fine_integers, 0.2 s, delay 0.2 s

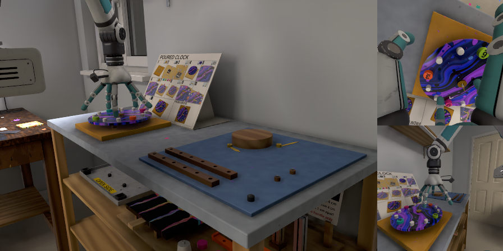R 495 313 94, 0 1 -100, 56 83 0, 149, tips 0 -80 146, 113 -37 129, 49 68 147, -49 68 147, -109 -35 133. Base. Camera 19 -708 295, 59 77 -24, 79 -61 -4
49461,31294,9405,-9232,-29976,-73,14933,0,-7973,14646,11254,-3665,12899,4917,6821,14692,-4913,6836,14675,-10876,-3527,13290,0,0,0

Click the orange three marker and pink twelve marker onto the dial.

55305,35037,8567,-7548,-30483,30,12728,0,-7056,14652,11286,-3688,12867,4144,5757,14691,-4295,5922,14659,-11216,-3632,12916,20,21,1
